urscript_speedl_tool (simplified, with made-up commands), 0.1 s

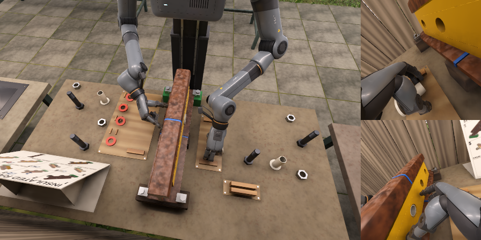R -74 681 422, 86 50 -13, -21 11 -97, 67, tips 17 -10 123, 29 103 125, 6 44 75, -13 40 67. L 123 776 308, -8 100 0, 15 1 99, 57, tips 17 -9 123, 27 -84 125, 6 -82 124, -13 -40 67. Base. Camera 795, 0 86 51, 100 0 0

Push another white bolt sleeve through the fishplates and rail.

right: speedl(in_tool([0.000, 0.000, 0.000, 0.00, 0.00, 0.00]), a=5)
right: rq_move(77)
right: set_thumb([0.000, 0.000, 0.000])
right: set_index([0.000, 0.000, 0.000])
right: set_middle([0.000, 0.000, 0.000])
right: set_ring([0.000, 0.000, 0.000])
left: speedl(in_tool([0.006, 0.003, -0.084, 0.00, 0.00, 0.00]), a=5)
left: rq_move(88)
left: set_thumb([0.000, 0.000, 0.000])
left: set_index([0.000, 0.000, 0.000])
left: set_middle([0.000, 0.000, 0.000])
left: set_ring([0.000, 0.000, 0.000])
set_base([0.000, 0.000, 0.00])
